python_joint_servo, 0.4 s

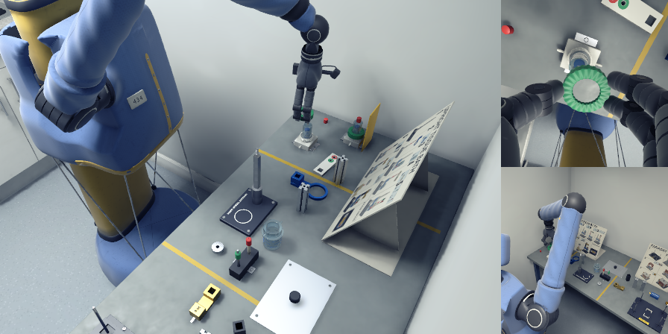R joints 144 0 -127 104 -40 45 -82, 648 150 144, -1 0 -100, 14 -99 0, 45, tips 0 -34 177, 15 34 178, -15 33 178. Torso joints 458. Base. Camera 956 -851 899, -32 64 -70, 90 44 -1
arm.servo_j([2.515, -0.007, -2.223, 1.820, -0.704, 0.777, -1.422])
arm.gripper.move(0.045)
arm.move_thumb(0.000, -0.034, 0.177)
arm.move_index(0.015, 0.034, 0.178)
arm.move_middle(-0.015, 0.033, 0.178)
torso.move(0.458)
base.move(0.000, 0.000, 0.000)

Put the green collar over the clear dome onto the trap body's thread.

arm.servo_j([2.500, -0.024, -2.220, 1.808, -0.700, 0.768, -1.430])
arm.gripper.move(0.030)
arm.move_thumb(0.000, -0.021, 0.174)
arm.move_index(0.015, 0.024, 0.176)
arm.move_middle(-0.015, 0.023, 0.176)
